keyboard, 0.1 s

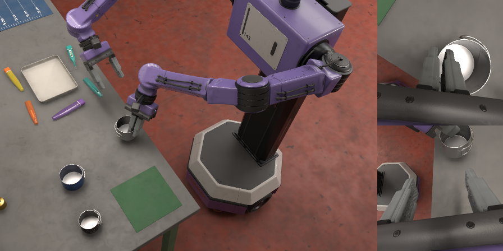R -165 1062 885, 50 69 -53, -72 0 -69, 70. L -78 1150 740, -25 86 -43, -86 0 51, 10. Camera 1214, 8 83 56, 100 -9 0

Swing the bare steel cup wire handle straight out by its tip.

R> d4 f3 s9 L> d1 s5 e4 x10
